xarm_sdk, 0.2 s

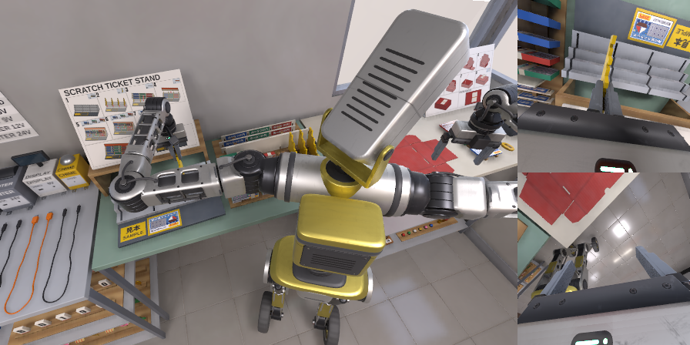R 286 -373 277, 0 0 -100, 0 -100 0, 110. L 210 544 204, -2 -2 -100, -51 86 -1, 6. Base. Camera -371 97 852, 64 16 -75, 20 -98 -3
right.set_servo_cartesian([285.5, -372.7, 276.9, -179.9, 0.0, 0.0])
right.set_gripper_position(850)
left.set_servo_cartesian([210.4, 544.1, 204.0, -179.4, -1.8, -149.6])
left.set_gripper_position(45)
base.move(0.0, 0.0, 0.0)

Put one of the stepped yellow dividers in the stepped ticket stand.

right.set_servo_cartesian([285.6, -372.7, 276.7, -180.0, 0.0, 0.0])
left.set_servo_cartesian([183.7, 592.3, 203.8, -179.9, -1.8, -149.6])
left.set_gripper_position(0)
base.move(0.1, 0.0, 0.0)
